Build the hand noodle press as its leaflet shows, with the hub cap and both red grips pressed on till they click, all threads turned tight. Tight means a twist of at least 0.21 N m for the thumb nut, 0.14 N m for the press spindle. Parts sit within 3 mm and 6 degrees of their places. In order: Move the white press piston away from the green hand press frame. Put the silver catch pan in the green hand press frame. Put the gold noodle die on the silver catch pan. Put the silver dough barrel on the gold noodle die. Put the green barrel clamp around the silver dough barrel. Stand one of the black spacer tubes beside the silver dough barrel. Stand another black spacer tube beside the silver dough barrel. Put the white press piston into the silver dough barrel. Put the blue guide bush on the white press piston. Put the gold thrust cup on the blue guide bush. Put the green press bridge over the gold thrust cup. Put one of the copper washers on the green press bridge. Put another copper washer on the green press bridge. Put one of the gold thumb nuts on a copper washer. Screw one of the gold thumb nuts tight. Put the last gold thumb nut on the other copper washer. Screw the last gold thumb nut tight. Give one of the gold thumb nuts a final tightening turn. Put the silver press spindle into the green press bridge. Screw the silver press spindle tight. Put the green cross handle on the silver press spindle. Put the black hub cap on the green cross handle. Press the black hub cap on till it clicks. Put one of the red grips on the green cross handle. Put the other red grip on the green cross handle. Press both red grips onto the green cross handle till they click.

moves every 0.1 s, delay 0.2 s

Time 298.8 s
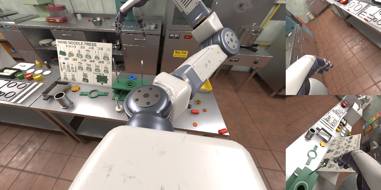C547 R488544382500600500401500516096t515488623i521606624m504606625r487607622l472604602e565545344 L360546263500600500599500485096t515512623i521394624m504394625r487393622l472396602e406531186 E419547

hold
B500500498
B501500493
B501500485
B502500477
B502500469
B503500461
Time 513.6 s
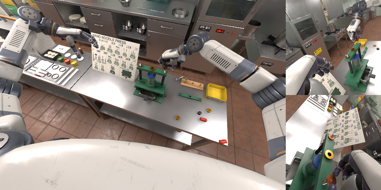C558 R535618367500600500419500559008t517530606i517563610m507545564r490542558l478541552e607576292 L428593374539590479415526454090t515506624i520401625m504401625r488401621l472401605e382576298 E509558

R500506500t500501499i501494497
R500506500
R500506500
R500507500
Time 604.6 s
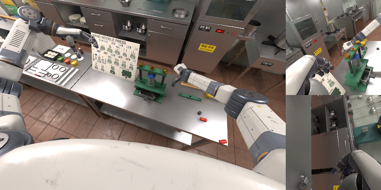C558 R575665402543581540451483586025t515519625i515574625m506544574r490540566l479539560e592592294 L428593374539590479415526454090t515506624i520401625m504401625r488401621l472401605e382576298 E509558

R500504500
R500510500
R500520500
R500526500501500500500
R500530500
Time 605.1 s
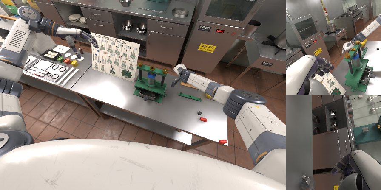C558 R575668402543581540451483586025t515519625i515574625m506544574r490540566l479539560e590594294 L428593374539590479415526454090t515506624i520401625m504401625r488401621l472401605e382576298 E509558

R500527500
R500522500
R500516499
R500509500
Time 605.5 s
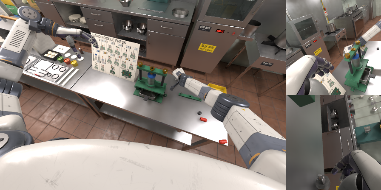C558 R575678402543581541451483586025t515519625i515574625m506544574r490540566l479539560e583599293 L428593374539590479415526454090t515506624i520401625m504401625r488401621l472401605e382576297 E509558

hold
hold
hold
hold
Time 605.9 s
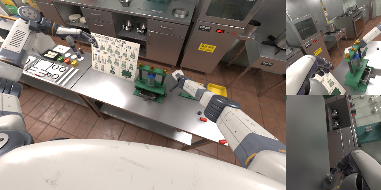C558 R575681402543581541451482585025t515519625i515574625m506544574r490540566l479539560e577602293 L428593374539590479415526454090t515506624i520401625m504401625r488401621l472401605e382576298 E509558

hold
Rt500506500i500496500
hold
Ri500496500
Rt500505500i500496500
Rt500504500i500496500
Rt500502500i500498500
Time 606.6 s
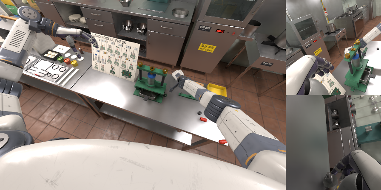C558 R575681402543581541451482586017t515525625i515571625m506544574r490540566l479539560e577602293 L428593374539590479415526454090t515506624i520401625m504401625r488401621l472401605e382576298 E509558

Rt500507498i501492498m500500499r500500499l500500499
Rt501516495i502484496m500500497r500500497l500500497
Rt502523492i503478493l501500497
Rt502522493m500500497r500500497
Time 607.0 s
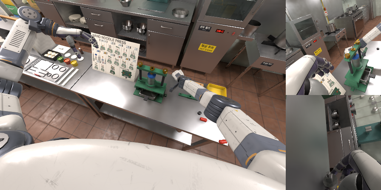C558 R575681402543581541451482586015t515526625i515570625m506544574r490540566l479539560e577602293 L428593374539590479415526454090t515506624i520401625m504401625r488401621l472401605e382576298 E509558

Rt502522493i503478493m500500497r500500497l501501497
Rm500500497r500500497
R500496500m500500497r500500497l500500498
R500490500m500500497r500500497l500500498
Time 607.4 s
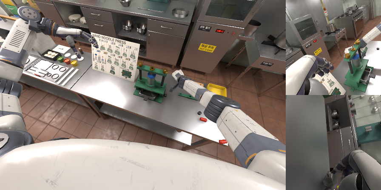C558 R575681402543581541451482586013t515528624i515568625m506544569r490540562l479540556e577602293 L428593374539590479415526454090t515506624i520401625m504401625r488401621l472401605e382576297 E509558

R500477500e529484501
R498463499500501502500m500500497r500501497l500501498
R497451498499502503500
R494443496499502505500
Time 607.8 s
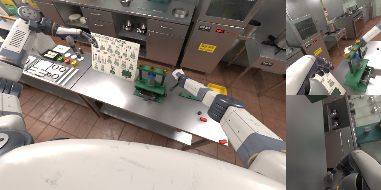C558 R575676402543581541451482585013t515528624i515568625m506544566r491540559l479540553e586597293 L428593374539590479415526454090t515506624i520401625m504401625r488401621l472401605e382576297 E509558

R493440496499502505500m500501498r499501499l500501499
R492438496499502505500e530463500
R492437497498502505500e524462502
R492438497498502506500r500502499e521463501
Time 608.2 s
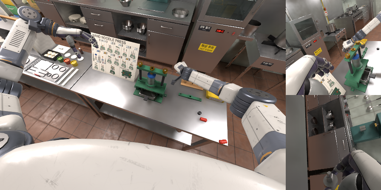C558 R572655401539583539455480587014t515528624i515568625m506544563r490541557l478541552e600585293 L428593374539590479415526454090t515506624i520401625m504401625r488401621l472401605e382576298 E509558

R493437497499502506500e519466499
R493437497499503506500e515467500
R493437497499503505500e511467501
R492438497499503505500
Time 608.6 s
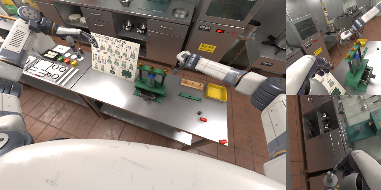C558 R570632399534586537459478588014t515528624i515568625m506545563r490543556l478542551e607571293 L428593374539590479415526454090t515506624i520401625m504401625r488401621l472401605e382576297 E509558

R492437497499502506500
R491438497499502506500
R489440495498504509500
R484443492497506512500e502475500
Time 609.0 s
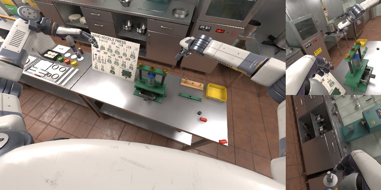C558 R567611398530589535463477590014t515528624i515568625m506545563r490543556l478542551e610563293 L428593374539590479415526454090t515506624i520401625m504401625r488401621l472401605e382576297 E509558

R479451489497507516500e501480500
R476462488497508517500e499486502
R475474487497508519500
R474484487496509520500
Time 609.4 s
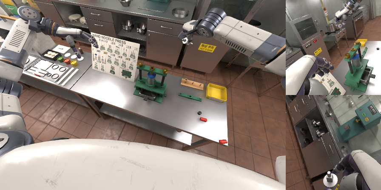C558 R560589394516594530474474593014t515528624i515568625m506545563r490543556l478542551e611554293 L428594374539590479415526454090t515506624i520401625m504401625r488401621l472401605e382576297 E509558

R476488488497508519500
R478495489497507516500
R481497490497507514500
R482500490497506514500
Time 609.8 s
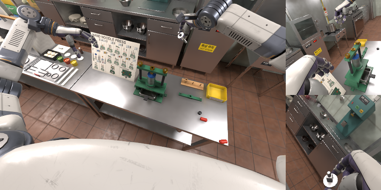C558 R549582389495596526491474596014t515528624i515568625m506545563r490543556l478542551e610554293 L428593374539590479415526454090t515506624i520401625m504401625r488401621l472401605e382576297 E509558

R481500490497506515500
R478502488497507517500t501522493
R476503487497508518500
R474505486497509519500
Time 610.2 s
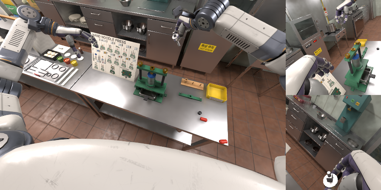C558 R543582386481595524502476597014t515528624i515568625m506545563r490543556l478542551e610556293 L428593374539590479415526454090t515506624i520401625m504401625r488401621l472401605e382576298 E509558

R474507486496509519500e499513499
R474510486496509519500
R474515486496508519500
R474522485497508520500
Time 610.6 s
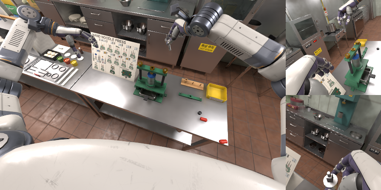C558 R531584381458588523520484597014t515528624i515568625m506545563r490543556l478542551e609563293 L428593374539590479415526454090t515506624i520401625m504401625r488401621l472401605e382576298 E509558

R475528486497508519500
R476532487497508518500
R482530490497506514500
R489525493
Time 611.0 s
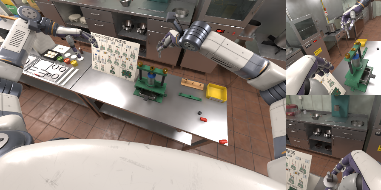C558 R521592376440576525533495594014t514528624i515568625m506545563r490543556l478542551e607575292 L428593374539590479415526454090t515506624i520401625m504401625r488401621l472401605e382576298 E509558

R496515497500501503500
R499508499
hold
hold
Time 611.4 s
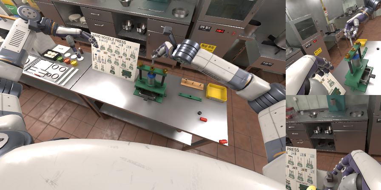C558 R516600373434570526537500593014t514528624i515568625m506545563r490543556l478542551e606582290 L428593374539590479415526454090t515506624i520401625m504401625r488401621l472401605e382576298 E509558

hold
R500499499500502500500
R500500499500504500500
R499501498501507500500
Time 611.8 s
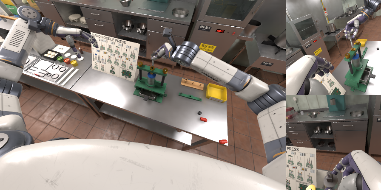C558 R517601373434570527538500592014t514528624i515568625m506545563r490543556l478542551e606582290 L428593374539590479415526454090t515506624i520401625m504401625r488401621l472401605e382576298 E509558

R499502498501509499500e493504503
R498503497501511499500
R498502497501511499500
R498502498501508500500
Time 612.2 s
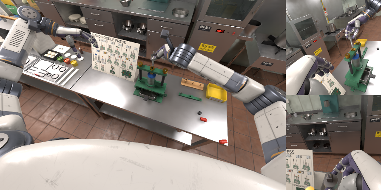C558 R517602373438571535548499588014t514528624i515568625m506545563r490543556l478542551e604584291 L428593374539590479415526454090t515506624i520401625m504401625r488401621l472401605e382576297 E509558

R499501499501505500500
R500501500500503500500
R500500499
hold
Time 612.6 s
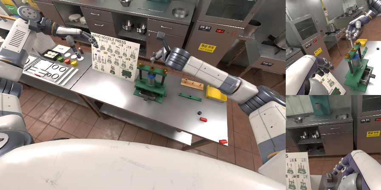C558 R516602373441570540555498583014t514528624i515568625m506545563r490543556l478542551e601586291 L428593374539590479415526454090t515506624i520401625m504401625r488401621l472401605e382576297 E509558

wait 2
R500500500
R500502500
R500505500500499499500
R500506500
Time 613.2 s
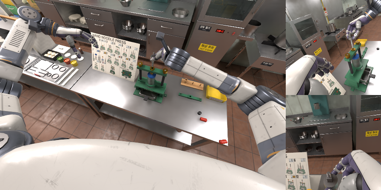C558 R516603373442570540555498583014t514528624i515568625m506545563r490543556l478542551e601586291 L428593374539590479415526454090t515506624i520401625m504401625r488401621l472401605e382576297 E509558

R500506500
R500506500
R500507500
R500506500
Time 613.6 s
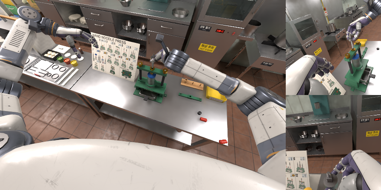C558 R516605373442571540555498584014t514528624i515568625m506545563r490543556l478542551e601587291 L428593374539590479415526454090t515506624i520401625m504401625r488401621l472401605e382576297 E509558

R500506500e501500499
R500506499
R500505500
R500503500
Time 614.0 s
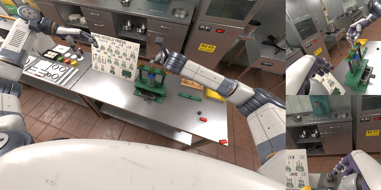C558 R516608373442571540555498584014t514528624i515568625m506545563r490543556l478542551e601588290 L428593374539590479415526454090t515506624i520401625m504401625r488401621l472401605e382576297 E509558

R500501500
R500500500
hold
hold
Rt504522493
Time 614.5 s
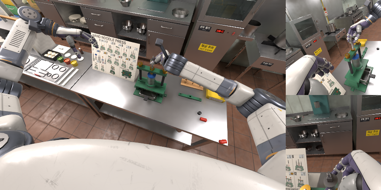C558 R516608373442571540555498584014t515528624i515568625m506545563r490543556l478542551e601588290 L428593374539590479415526454090t515506624i520401625m504401625r488401621l472401605e382576298 E509558

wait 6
Rt502517495i503483495
Rt501506499i501494499
Rt500499500i500501500
Rt500497500i500503500
Rt500495500i500505500
Rt500491500i500507500m500499505r500498504l500499501
Rt500493500i500505500m500499506r500499504l500498505
Ri500501500m500500506r500498507l500499504
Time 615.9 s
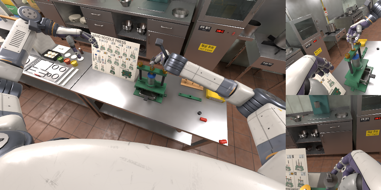C558 R516608373442571540555498584023t514522624i515574625m506544564r490542557l478541551e601588290 L428593374539590479415526454090t515506624i520401625m504401625r488401621l472401605e382576298 E509558

Rm500500506r500500504
R500500500499499498500m500500505r500500503l500500502
R500499500498499496500m500500504r500500502
R499498501495498492500r500500502
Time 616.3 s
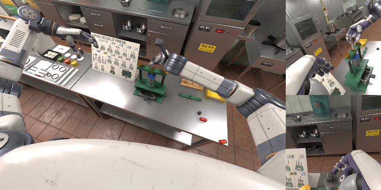C558 R516608373442571540555498584027t514517624i515575625m506544572r490541563l478540556e601588290 L428593374539590479415526454090t515506624i520401625m504401625r488401621l472401605e382576298 E509558

R498498502493497488500r500500502l501500502
R497497503491496485500r500500502
R497498503491496483500r500499501
R497497503490496482500l500499501
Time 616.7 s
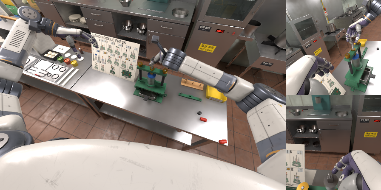C558 R516608373449580533552497585027t514517624i515575625m506544574r490541565l478540558e599585293 L428593374539590479415526454090t515506624i520401625m504401625r488401621l472401605e382576298 E509558

R498498502490496482500
R498498502488496482500e479475518
R498499503487496484500
R498500504485495488500
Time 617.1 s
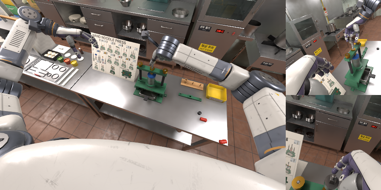C558 R516608373470594517546498589027t514517624i515575625m506544574r490540566l478539559e591575302 L428593374539590479415526454090t515506624i520401625m504401625r488401621l472401605e382576298 E509558

R499502504482495492500
R500503504480495495500
R500503505480496496500
R500504504482496497500
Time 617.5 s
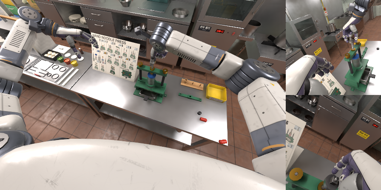C558 R516609374482598494541513590027t514517624i515575625m506544574r490540566l478539559e583569307 L428593374539590479415526454090t515506624i520401625m504401625r488401621l472401605e382576298 E509558

R499503504484497498500
R500503502487497498500
R500502502491498499500t500501500
R501501503t501506500i501495500
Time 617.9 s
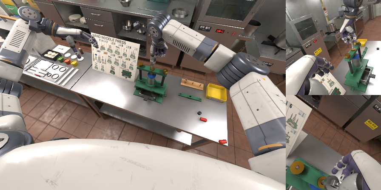C558 R516610374486595472537531587027t514517624i515575625m506544574r490540566l478539559e575566309 L428594374539590479415526454090t515506624i520401625m504401625r488401621l472401605e382576297 E509558

R502500505t500501500i501500500
R500500508t501507499i501493499m500500499r500500499
R498500512t500501500i499501500m500500501r500500501
R497501514t500503500
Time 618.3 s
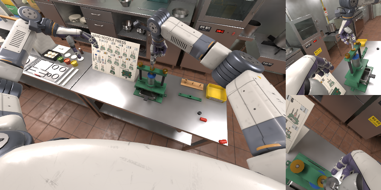C558 R516610376486594468536534587026t514517624i516573625m506544574r490540566l478539559e572565310 L428593374539590479415526454090t515506624i520401625m504401625r488401621l472401605e382577298 E509558

R498500515t502506500m500500501r500500501
R501500515t502510499i500501500
R505500514t501512499
R509500511t498514498
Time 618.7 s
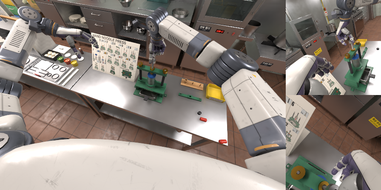C558 R515610380486594468536534587032t517512625i515574625m507544575r490540566l478539559e568564311 L428593374539590479415526454090t515506624i520401625m504401625r488401621l472401605e383577298 E509558

R512501508t496513498
R515501505t494511498
R515501501t491506499
R515502497t489502500
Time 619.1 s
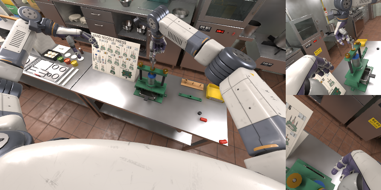C558 R517610383486594469537534587019t522525623i515574625m507544575r490540566l478539559e567564311 L428594374539589479415526454090t515506624i520401625m504401625r488401621l472401605e383576297 E509558

R512502493t490497501e516499498
R508502490t493493501e515501498
R504500488t496491501
R499500488t499490501
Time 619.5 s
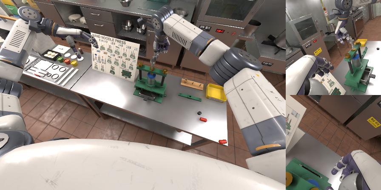C558 R521610382486594469537534586015t511529623i515574625m507544575r490540566l478539559e571563310 L428593374539590479415526454090t515506624i520401625m504401625r488401621l472401605e382576297 E509558

R496501489t501489501
R492501491t503490501
R490501493t505491502
R487500496t507492502
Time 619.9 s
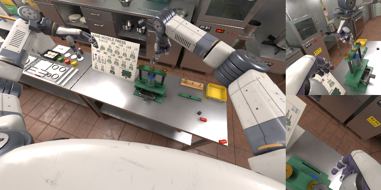C558 R521611378486594469537534587022t507522623i515574625m507544575r490540566l478539559e574565310 L428593374539590479415526454090t515506624i520401625m504401625r488401621l472401605e382576297 E509558

R486500499t509495501
R487500503t511499501
R489500507t511503500
R493500510t508507500
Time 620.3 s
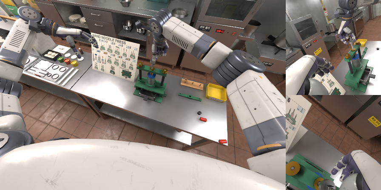C558 R517611377486594469536534587033t512511625i515574625m507544575r490540566l478539559e572565310 L428593374539590479415526454090t515506624i520401625m504401625r488401621l472401605e382576298 E509558

R497500511t504509500
R501500511t501510500
R504500510t499509499
R507501509t497508499
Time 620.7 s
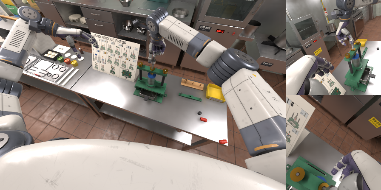C558 R515611380486594469536534587029t522515625i515574625m507544575r490540566l478539559e568564311 L428593374539590479415526454090t515506624i520401625m504401625r488401621l472401605e383576298 E509558

R510501508t496508499
R513501505t494507499
R514501501t492505499
R514502496
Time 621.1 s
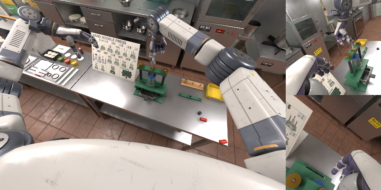C558 R517611383486594469537534587022t524522624i515574625m507544575r490540566l478539559e567564311 L428593374539590479415526454090t515506624i520401625m504401625r488401621l472401605e383576297 E509558

R513502492t489499500
R509502489t488494501
R505502487t488490501
R499501487t492488502
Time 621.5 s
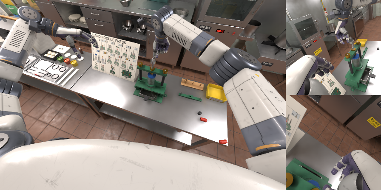C558 R521611382486594469537534586013t516531622i515574625m507544575r490540566l478539559e571564310 L428593374539590479415526454090t515506624i520401625m504401625r488401621l472401605e382576297 E509558

R496500488t497487501
R495500493t500490501
R497501497t503493501
Rt505496501
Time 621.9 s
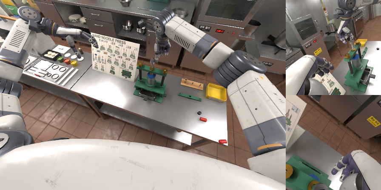C558 R521611378486594469537534587025t506518624i515574625m507544575r490540566l478539559e574566310 L428593374539590479415526454090t515506624i520401625m504401625r488401621l472401605e382576298 E509558

Rt507499501
Rt509500501
R497500498t510501501
R493500497t510502500e498498501
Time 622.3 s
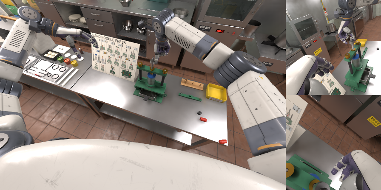C558 R521611378486594469536534587029t508515624i515574625m507544575r490540566l478539559e574566310 L428593374539590479415526454090t515506624i520401625m504401625r488401621l472401605e382576298 E509558

R489500497t510503500e496498501
R487500499t511504500e493496502
R487500502t511506500
R488500506t511508500
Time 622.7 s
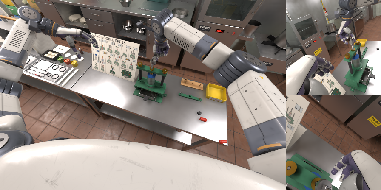C558 R518611377486594469536534587030t512514624i515574625m507544575r490540566l478539559e573565310 L428593374539590479415526454090t515506624i520401625m504401625r488401621l472401605e382576298 E509558

R491500510t508510499
R495500512t504511499
R500500512t501510499
R503500511t499508499
